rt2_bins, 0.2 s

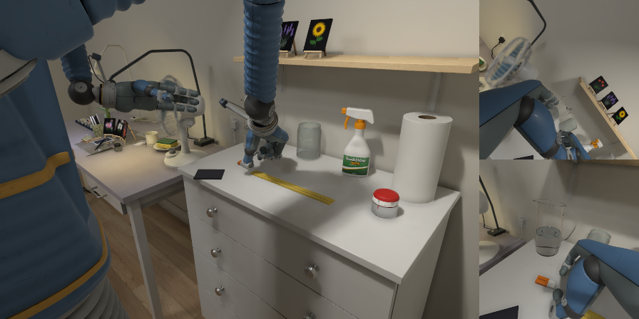R 726 -50 24, -5 36 -93, 99 13 -1, 23, tips 29 41 176, 31 109 179, 11 70 119, -19 65 106. L 577 148 262, 45 -88 -15, -86 -47 18, 154, tips 26 17 196, 37 -167 199, 7 -168 200, -22 -169 194. Camera 12 -733 463, 63 67 -40, 72 -70 -5

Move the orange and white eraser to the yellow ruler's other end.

0 127 142 125 127 128 130 218 128 128 128 128 128 128 128 128 128 128 128 128 128 128 128 128 128 128 0 128 128 128 128 128 128 128 128 128 128 128 128
